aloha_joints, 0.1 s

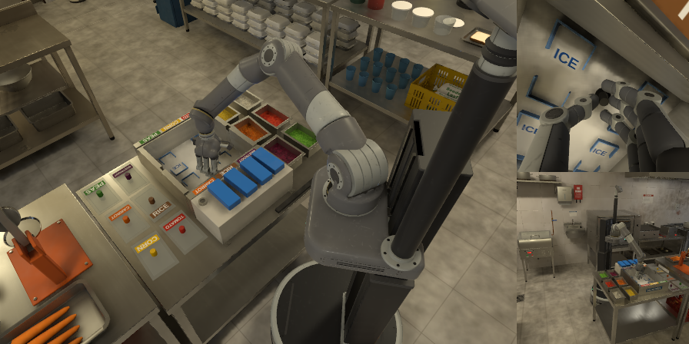R joints 54 69 34 82 -56 52 -105, 590 -300 844, 0 9 -100, 9 99 9, 16, tips 0 -18 176, 30 6 176, 0 21 180, -30 6 176. Torso joints 891. Base. Camera 144 606 1929, 18 -64 -75, -98 -21 -5
[0.945, 1.208, 0.601, 1.436, -0.974, 0.903, -1.824, 0.10, 0.000, -0.018, 0.176, 0.030, 0.006, 0.176, 0.000, 0.021, 0.180, -0.030, 0.006, 0.176, 0.891, 0.000, 0.000, 0.000]

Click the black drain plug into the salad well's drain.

[0.959, 1.151, 0.617, 1.468, -0.957, 0.934, -1.840, 0.11, 0.000, -0.019, 0.175, 0.030, 0.008, 0.176, 0.000, 0.023, 0.180, -0.030, 0.008, 0.176, 0.891, 0.000, 0.000, -0.001]
